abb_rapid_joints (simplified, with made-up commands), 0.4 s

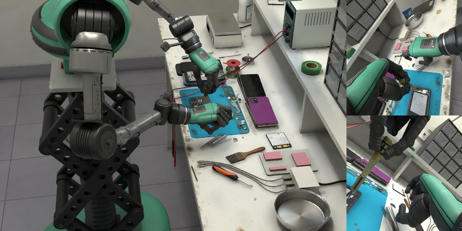R joints -7 32 -49 108 112 50 -86, 398 -94 815, 62 1 -79, 79 2 62, 16, tips 17 25 106, 17 68 107, 6 44 74, -10 41 66, -21 39 60. L joints 39 46 -71 124 31 -54 29, 354 11 889, 3 -5 -100, -67 74 -6, 5, tips 15 -38 124, 24 -57 125, 6 -58 125, -10 -43 56, -22 -42 51. Torso joints 340. Base. Camera 75 -1509 1888, 9 81 -58, 99 -12 -1
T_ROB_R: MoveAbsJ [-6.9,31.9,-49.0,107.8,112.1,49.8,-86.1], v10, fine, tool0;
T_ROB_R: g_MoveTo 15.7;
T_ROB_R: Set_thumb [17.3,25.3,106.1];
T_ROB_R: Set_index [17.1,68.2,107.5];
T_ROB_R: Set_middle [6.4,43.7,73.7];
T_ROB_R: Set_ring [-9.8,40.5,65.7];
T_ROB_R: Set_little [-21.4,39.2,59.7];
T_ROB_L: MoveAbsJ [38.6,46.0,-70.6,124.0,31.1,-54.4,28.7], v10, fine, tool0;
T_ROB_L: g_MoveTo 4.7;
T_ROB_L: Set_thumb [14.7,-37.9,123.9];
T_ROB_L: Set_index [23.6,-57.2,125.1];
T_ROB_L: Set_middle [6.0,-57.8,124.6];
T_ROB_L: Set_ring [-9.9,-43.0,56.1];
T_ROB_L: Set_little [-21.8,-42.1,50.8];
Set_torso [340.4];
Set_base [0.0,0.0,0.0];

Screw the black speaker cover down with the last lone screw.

T_ROB_R: MoveAbsJ [-6.9,31.9,-49.0,107.8,112.1,49.8,-86.2], v10, fine, tool0;
T_ROB_R: Set_thumb [17.4,24.8,106.7];
T_ROB_R: Set_index [17.3,68.3,107.9];
T_ROB_R: Set_middle [6.4,43.7,73.8];
T_ROB_R: Set_ring [-9.8,40.6,65.9];
T_ROB_R: Set_little [-21.3,39.4,59.5];
T_ROB_L: MoveAbsJ [51.1,46.5,-77.1,113.5,70.2,-46.2,-18.7], v150, fine, tool0;
T_ROB_L: g_MoveTo 0.0;
T_ROB_L: Set_thumb [16.8,-48.9,120.0];
T_ROB_L: Set_index [22.0,-51.2,123.1];
T_ROB_L: Set_middle [6.1,-54.1,123.6];
T_ROB_L: Set_ring [-10.0,-43.0,56.0];
T_ROB_L: Set_little [-21.4,-42.1,50.7];
Set_base [-0.1,0.0,0.0];
